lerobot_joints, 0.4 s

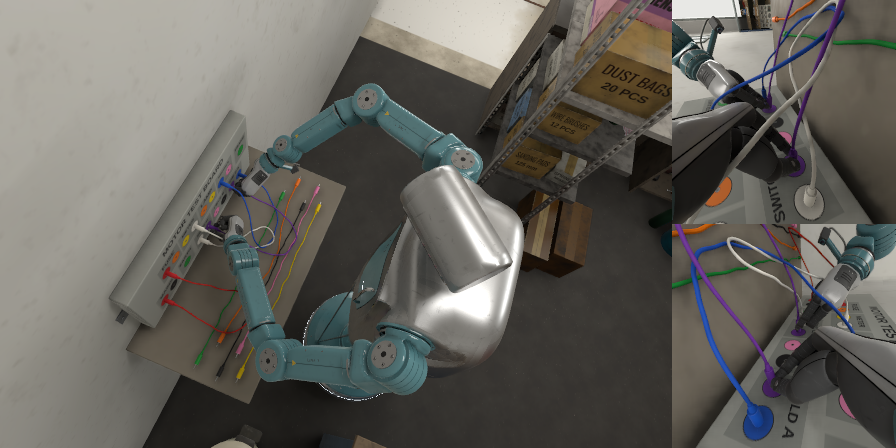R joints 82 33 -119 73 6 4 25, 605 -147 87, 68 0 -73, 0 100 0, 0, tips 16 42 122, 17 54 124, 6 45 63. L joints 47 15 -65 72 30 -24 -47, 598 3 83, 79 3 -61, -4 100 0, 1, tips 15 -34 125, 17 -56 126, 7 -45 63. Torso joints 419. Base. Camera 224 421 1346, 3 -42 -91, -92 -37 14
{"right_j1.pos": 81.9, "right_j2.pos": 32.7, "right_j3.pos": -119.1, "right_j4.pos": 72.9, "right_j5.pos": 5.9, "right_j6.pos": 4.4, "right_j7.pos": 24.8, "right_grip.pos": 0, "right_thumb_x.pos": 16.5, "right_thumb_y.pos": 41.9, "right_thumb_z.pos": 122.1, "right_index_x.pos": 16.5, "right_index_y.pos": 54.2, "right_index_z.pos": 123.8, "right_middle_x.pos": 6.2, "right_middle_y.pos": 45.3, "right_middle_z.pos": 63.1, "left_j1.pos": 46.9, "left_j2.pos": 15.4, "left_j3.pos": -65.1, "left_j4.pos": 71.9, "left_j5.pos": 29.9, "left_j6.pos": -24.3, "left_j7.pos": -47.2, "left_grip.pos": 1, "left_thumb_x.pos": 15.5, "left_thumb_y.pos": -34.1, "left_thumb_z.pos": 124.7, "left_index_x.pos": 16.8, "left_index_y.pos": -55.5, "left_index_z.pos": 126.2, "left_middle_x.pos": 6.6, "left_middle_y.pos": -45.0, "left_middle_z.pos": 62.8, "t1.pos": 419.4, "forward.pos": 0.0, "left.pos": 0.0, "turn_left.pos": 0.0}

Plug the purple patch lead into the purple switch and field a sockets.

{"right_j1.pos": 77.2, "right_j2.pos": 35.6, "right_j3.pos": -113.1, "right_j4.pos": 76.6, "right_j5.pos": 2.8, "right_j6.pos": 0.8, "right_j7.pos": 20.8, "right_grip.pos": 2, "right_thumb_x.pos": 16.4, "right_thumb_y.pos": 35.2, "right_thumb_z.pos": 123.3, "right_index_x.pos": 17.0, "right_index_y.pos": 58.9, "right_index_z.pos": 125.0, "right_middle_x.pos": 6.1, "right_middle_y.pos": 45.4, "right_middle_z.pos": 63.1, "left_j1.pos": 45.6, "left_j2.pos": 15.9, "left_j3.pos": -64.3, "left_j4.pos": 73.8, "left_j5.pos": 28.0, "left_j6.pos": -25.1, "left_j7.pos": -46.5, "left_grip.pos": 6, "left_thumb_x.pos": 15.2, "left_thumb_y.pos": -30.5, "left_thumb_z.pos": 123.8, "left_index_x.pos": 15.8, "left_index_y.pos": -59.3, "left_index_z.pos": 125.5, "left_middle_x.pos": 6.5, "left_middle_y.pos": -45.0, "left_middle_z.pos": 62.7, "t1.pos": 419.2, "forward.pos": 0.2, "left.pos": 0.0, "turn_left.pos": 0.0}
